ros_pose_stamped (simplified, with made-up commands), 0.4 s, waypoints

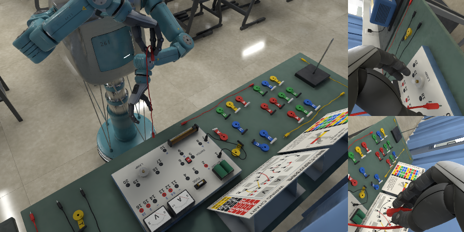R 534 -38 544, 45 -4 -89, 8 100 0, 5, tips 15 34 125, 24 53 126, 7 55 126. L 479 -67 203, 44 12 -89, -25 97 0, 72, tips 16 -5 125, 24 -90 126, 6 -94 125. Base. Camera 1113 -382 1026, -51 39 -77, 59 81 1
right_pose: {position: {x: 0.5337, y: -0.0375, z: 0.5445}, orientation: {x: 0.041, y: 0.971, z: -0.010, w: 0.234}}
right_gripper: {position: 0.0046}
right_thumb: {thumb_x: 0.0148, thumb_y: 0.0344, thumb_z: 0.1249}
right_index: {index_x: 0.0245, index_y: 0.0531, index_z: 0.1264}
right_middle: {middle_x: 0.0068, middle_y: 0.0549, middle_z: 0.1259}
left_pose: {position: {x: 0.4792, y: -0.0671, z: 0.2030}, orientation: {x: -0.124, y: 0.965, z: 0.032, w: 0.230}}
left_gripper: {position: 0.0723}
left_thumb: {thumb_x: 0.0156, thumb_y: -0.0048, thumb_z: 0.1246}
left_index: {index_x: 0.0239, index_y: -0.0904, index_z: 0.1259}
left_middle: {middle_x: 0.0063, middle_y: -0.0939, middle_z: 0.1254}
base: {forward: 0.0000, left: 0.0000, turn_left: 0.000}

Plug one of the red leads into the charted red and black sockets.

right_pose: {position: {x: 0.5338, y: -0.0376, z: 0.5445}, orientation: {x: 0.041, y: 0.971, z: -0.011, w: 0.234}}
right_gripper: {position: 0.0000}
right_thumb: {thumb_x: 0.0159, thumb_y: 0.0437, thumb_z: 0.1226}
right_index: {index_x: 0.0226, index_y: 0.0470, index_z: 0.1243}
right_middle: {middle_x: 0.0066, middle_y: 0.0508, middle_z: 0.1243}
left_pose: {position: {x: 0.5251, y: -0.0672, z: 0.1428}, orientation: {x: -0.090, y: 0.968, z: 0.021, w: 0.233}}
left_gripper: {position: 0.0391}
left_thumb: {thumb_x: 0.0155, thumb_y: -0.0226, thumb_z: 0.1243}
left_index: {index_x: 0.0239, index_y: -0.0733, index_z: 0.1255}
left_middle: {middle_x: 0.0063, middle_y: -0.0743, middle_z: 0.1255}
